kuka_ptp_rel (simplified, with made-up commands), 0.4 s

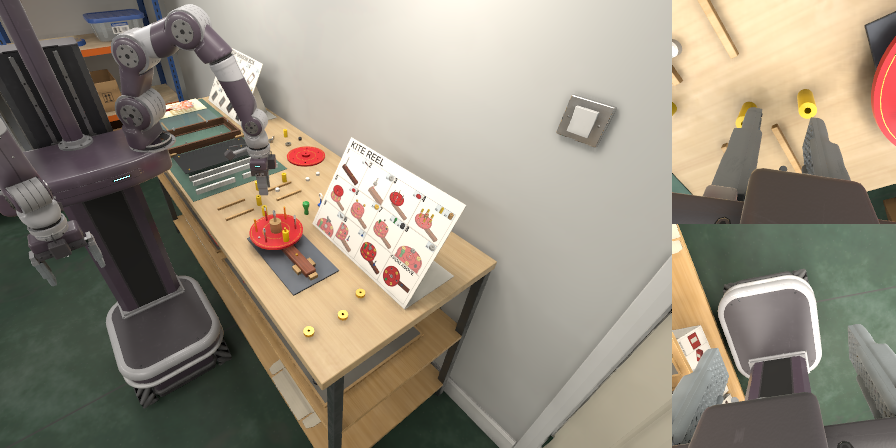R joints -17 16 33 116 0 14 17, 334 -104 100, 0 0 -100, 0 -100 0, 94. L joints 50 15 42 102 -1 21 7, 268 439 93, 0 1 -100, 82 -57 -1, 34. Torso joints 725. Base. Camera 1203 45 755, -62 46 -64, 59 81 0

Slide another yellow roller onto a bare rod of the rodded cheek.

L: PTP_REL {A1 -3.50, A2 2.67, A3 1.40, A4 -1.29, A5 0.07, A6 -2.66, A7 -0.09}
